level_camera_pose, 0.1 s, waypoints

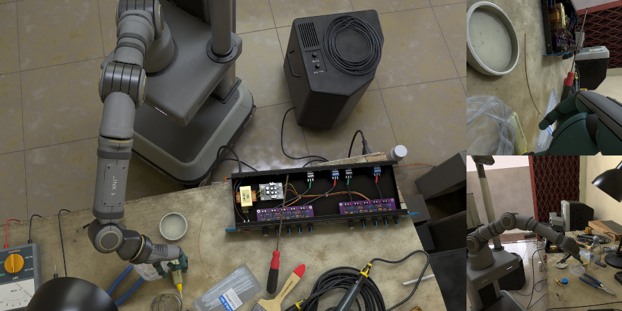R -143 1077 48, 14 82 -55, 97 0 24, 22, tips 13 15 105, 13 62 106, 6 37 63. Camera 1806, 0 95 30, 100 0 0
R464769262514582445597500524022t500500500i500500500m500500500

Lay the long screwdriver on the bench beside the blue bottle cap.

R464770262514582444597500524021t500501500i500498500
